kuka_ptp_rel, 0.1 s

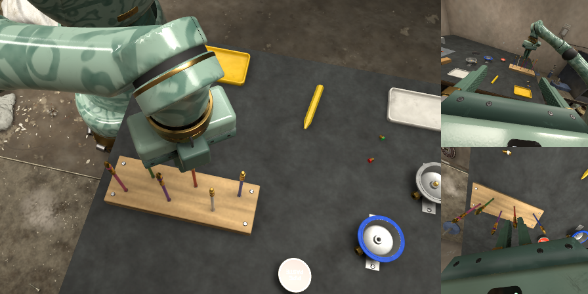R joints 134 16 -94 53 152 -130 100, 681 -152 140, 1 1 -100, 26 96 1, 14. L joints -47 72 100 141 141 -36 173, 455 259 241, 67 -74 -10, -74 -67 6, 110. Torso joints 104. Camera 861 -238 627, -32 24 -92, 60 80 0

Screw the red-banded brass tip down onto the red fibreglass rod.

R: PTP_REL {A1 -1.55, A2 -0.15, A3 3.48, A4 -0.41, A5 -0.67, A6 -2.90, A7 -10.90}
L: PTP_REL {A1 -0.02, A2 0.03, A3 0.03, A4 0.01, A5 -0.05, A6 0.02, A7 0.05}
